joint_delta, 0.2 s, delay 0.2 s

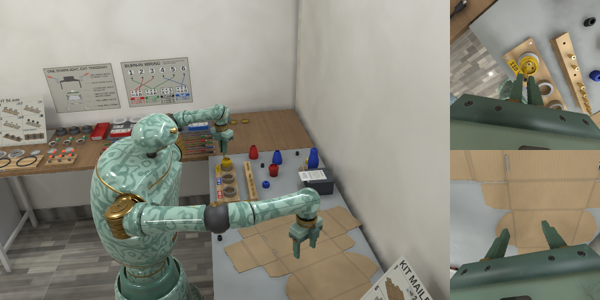R joints 113 5 -108 37 -104 105 -140, 682 -117 110, 0 0 -100, 68 73 0, 66. L joints 119 118 -89 130 143 -133 -57, 269 498 124, 0 0 -100, 87 -49 0, 11. Torso joints 210. Base. Camera 658 -1069 1045, -20 84 -49, 98 20 -6

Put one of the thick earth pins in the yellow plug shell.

R500500500499500500500500 L506505485503483511491489 B500500500
